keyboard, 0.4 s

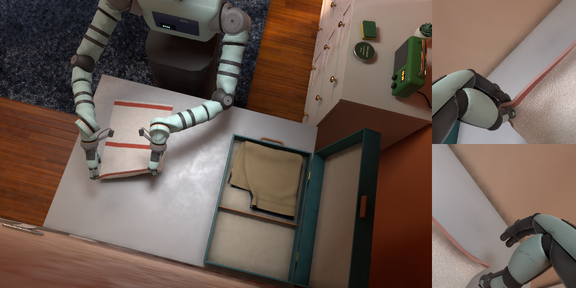R -383 1391 345, 0 99 -17, 0 -17 -99, 55, tips 13 6 105, 18 73 105, 3 73 106. L -162 1409 351, -3 99 -15, 15 15 98, 0, tips 13 -38 103, 18 -47 106, 3 -43 103. Base. Camera 1495, 6 95 31, 100 -7 0

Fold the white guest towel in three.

R> x1 L> d2 r14 w19 i7 q1 l1
